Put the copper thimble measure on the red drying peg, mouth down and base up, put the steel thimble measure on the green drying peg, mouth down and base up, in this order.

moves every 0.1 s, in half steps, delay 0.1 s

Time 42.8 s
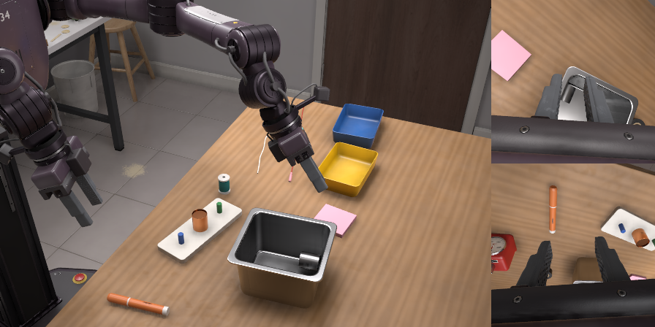C536 R429665441534594497509500600048e341580412 L533667460550584479500476403024e458608539

L487508486510514503500
L476508494509510505500e461502447
L473512499508510507500e477506471
L469516503509508509500e487504486
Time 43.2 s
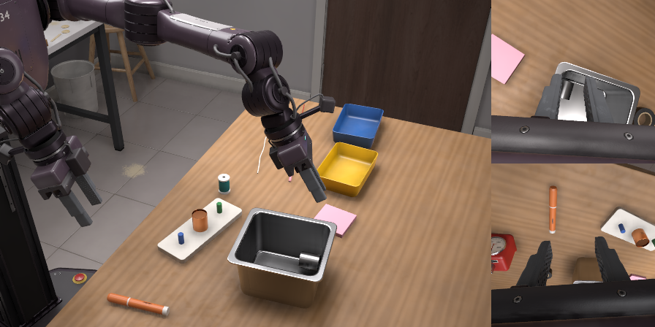C536 R429665441534594497509500600048e341580412 L531669455545587481490484402024e448607524

L465516506509510512500e495502493
L441528504516516520500e495506497
L421534503521520525500e500516500
L417534502520520527500e500522500
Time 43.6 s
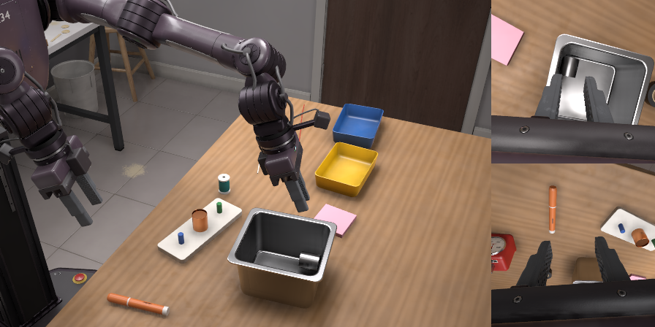C536 R429665442534594497509500600048e341581412 L522675454532594487482492402024e446608522

L427528504518520526500e499522497
L444520506514514521500e496520498
L462512507507508513500
L479504505504504505500
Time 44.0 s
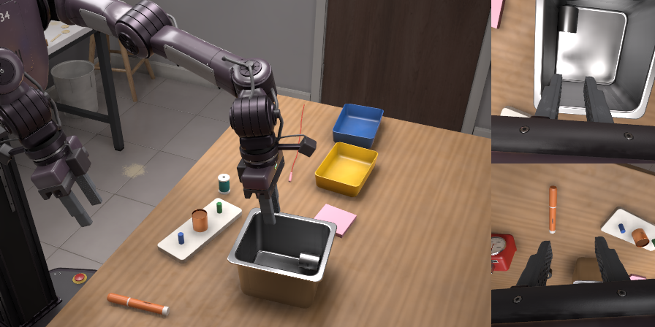C536 R429665441534594497509500600048e341581412 L509680454515599495470500405024e446611521

L490500506
hold
hold
hold
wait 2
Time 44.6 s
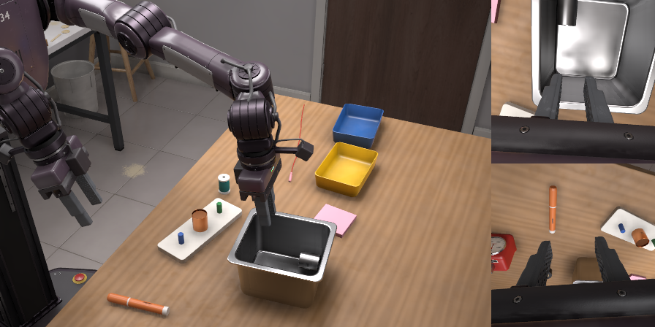C536 R429665441534594497509500600048e341581412 L507681454514599497469501405024e446612521

L494496511
hold
L493498508
hold
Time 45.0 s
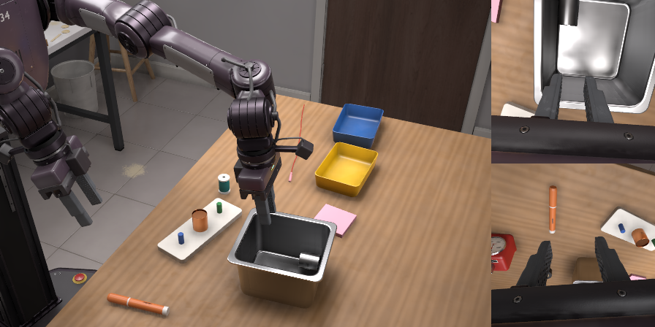C536 R429665441534594497509500600048e341581412 L507681455514599496469501405024e446611521

hold
hold
R498508504e504508500 L494508506e502516501
R498524504e504524500 L494522506e502530501
R499538502e506540501 L496538507e502542501
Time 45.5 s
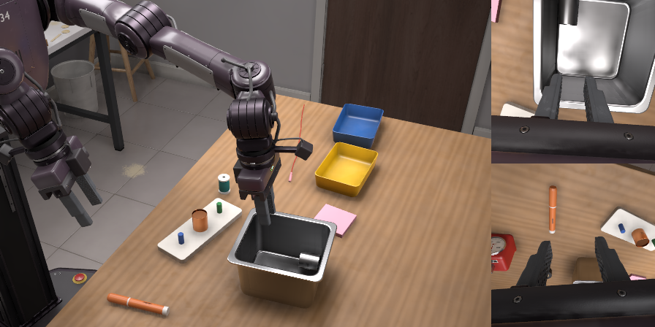C536 R429666442534594497509500600048e341581412 L507682455514599496469501405024e446612521

R500548500e507548499 L497548505e500550500
R499548502e507546499 L497548505e500550500
R498542504e504542500 L495540504e500544500
R498536504e504540500 L494534506e500542500
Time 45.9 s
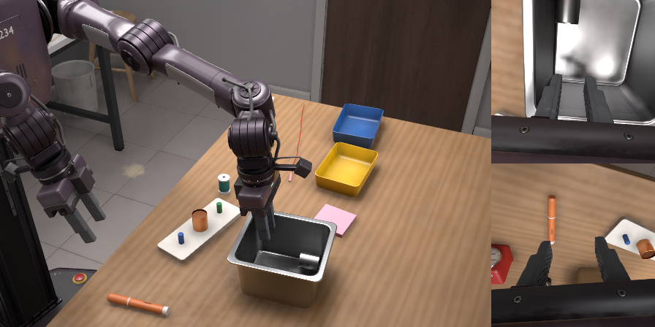C536 R429675441534594497509500600048e341590412 L507691455513599497469501405024e446622521

R498534504e504540500 L494534506e500540500
R499530502e504538502 L496530507e500538500
R499520502e501530503 L495520504e500530500
L495504504
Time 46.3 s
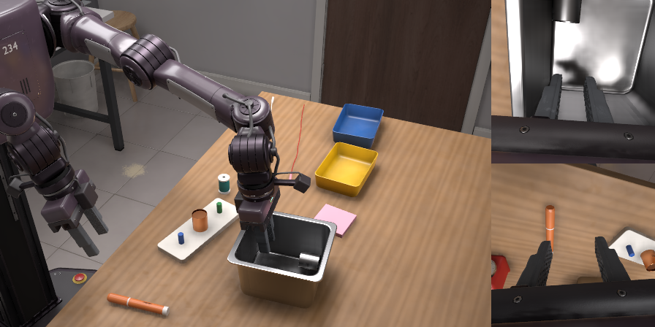C536 R429684442534594497509500600048e341599412 L507700455514599497469501405024e446630521

hold
hold
hold
hold
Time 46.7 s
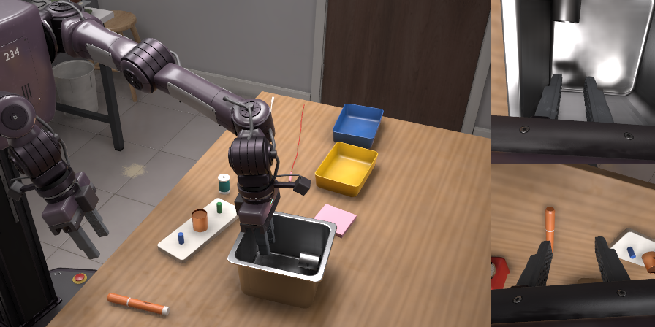C536 R429685442534594497509500600048e341600412 L507701455514599497469501405024e446631521

L485504510500500509500e504510505
L474506513501500514500e505518507
L471506516502500513500e503518506
L472502519501500510500e503514506
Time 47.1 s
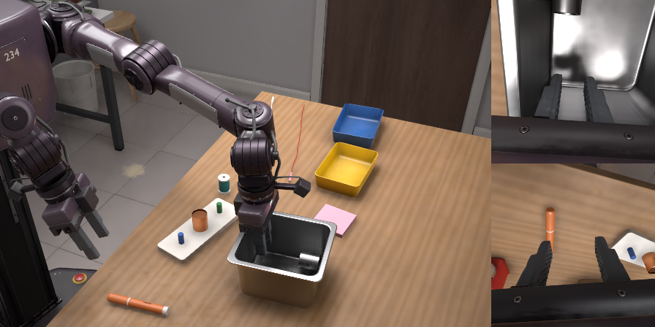C536 R429685441534594497509500600048e341600412 L505702456508600497469500405024e447633522

L473500520e503514506
L475498521503500504500e504510505
L477498522503500504500e504510505
L476498519e503518506
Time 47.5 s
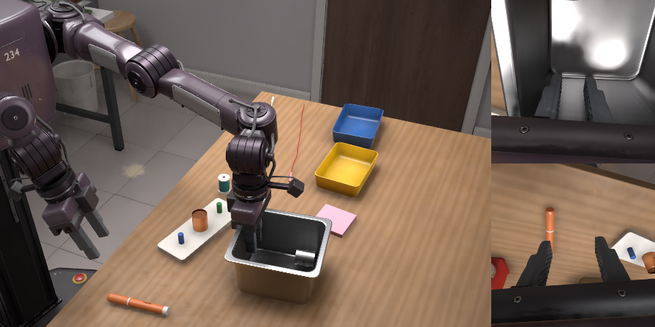C536 R429685441534594497509500600048e341600412 L500702458503600499469500405024e447635523

L476500519501500503500e503518506
L476500519500500504500e503510504
L478500520e501510503
L482496515501500503500e499512502
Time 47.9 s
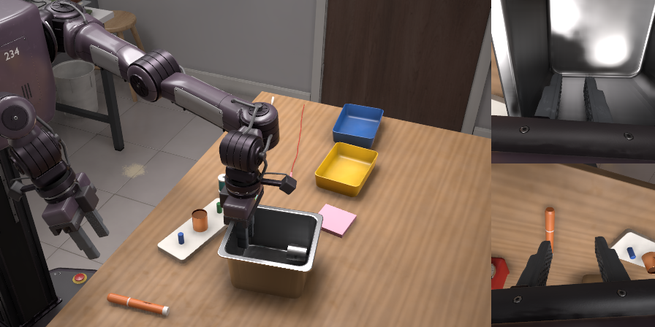C536 R429685442534594497509500600048e341600412 L496702461501600499469499405024e448639524

L494488506e498502499
L506484497e497498496
L521480491502500492500e496504495
L531482489504502484500e492516493
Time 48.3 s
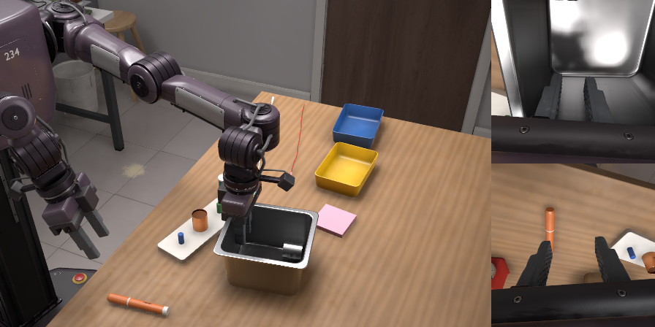C536 R429685442534594497509500600048e341600412 L495700462500600499469499405024e448640525

L541488488506504476500e493520496
L547492489507504470500e493514496
L550490488509504466500e494506494
L551490489509504466500
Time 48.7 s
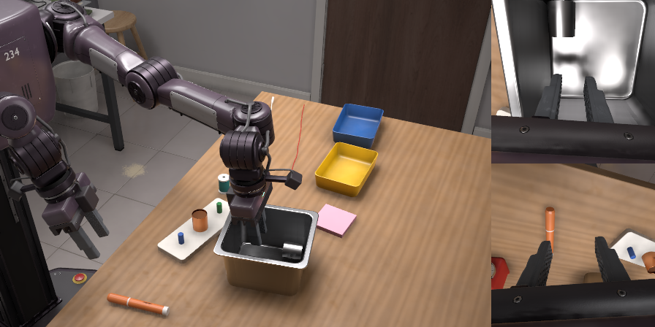C536 R429685442534594497509500600048e341600412 L503698459513599503468507406024e446643523

L552490488507504467500
L550490488506504469500
L538492493504504475500
L524492497503504481500
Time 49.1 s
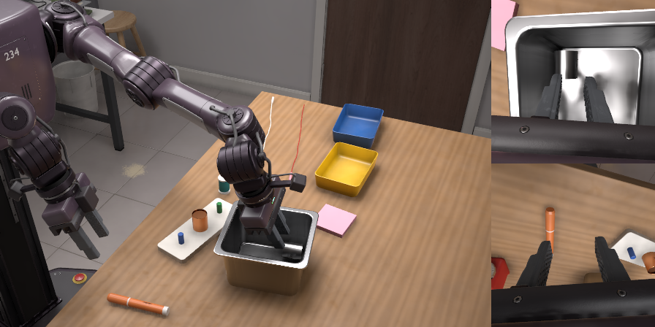C536 R429685441534594497509500600048e341600412 L516696456538592510469523408024e445642522

L512496502501502489500
hold
L497498505
hold
